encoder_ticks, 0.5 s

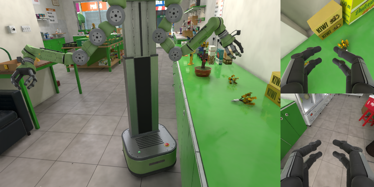R joints 101 48 -13 71 100 -128 54, 175 -770 241, 79 -11 -60, -11 -99 3, 30, tips 18 -23 147, 18 22 147, -18 23 146, -18 -23 146. L joints 56 -36 66 105 39 -117 99, 316 543 306, 36 53 -77, 50 -81 -32, 31, tips 19 24 147, 18 -24 146, -18 -23 146, -18 23 146. Torso joints 702. Base. Camera 1174 -376 523, -89 25 -39, 29 96 -5
3196,2595,1901,2855,3188,594,2664,30,18,-23,147,18,22,147,-18,23,146,-18,-23,146,2684,1642,2794,3244,2497,714,3174,31,19,24,147,18,-24,146,-18,-23,146,-18,23,146,702,0,0,2048

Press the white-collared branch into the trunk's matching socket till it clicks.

3196,2593,1901,2858,3189,593,2666,30,18,-23,146,18,23,147,-18,23,146,-18,-23,146,2686,1643,2794,3244,2498,715,3172,32,19,24,146,18,-24,146,-18,-23,147,-18,24,146,702,10,-8,1979
